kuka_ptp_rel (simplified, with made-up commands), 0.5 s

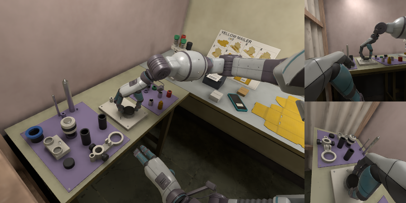R joints 71 54 -53 118 50 -64 26, 680 -176 53, 1 0 -100, 87 50 1, 48, tips 21 22 153, 34 91 155, 9 89 155. L joints 1 12 -12 141 28 -42 9, 458 18 31, 32 -60 -73, -89 9 -46, 119, tips 21 14 152, 30 -130 154, 6 -130 154. Torso joints 420. Base. Camera 402 366 636, 22 -72 -65, -91 -39 13

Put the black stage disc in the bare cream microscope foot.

R: PTP_REL {A1 -0.34, A2 -0.07, A3 -0.10, A4 -0.20, A5 -0.18, A6 0.25, A7 0.00}
R: GRIP(33.3)
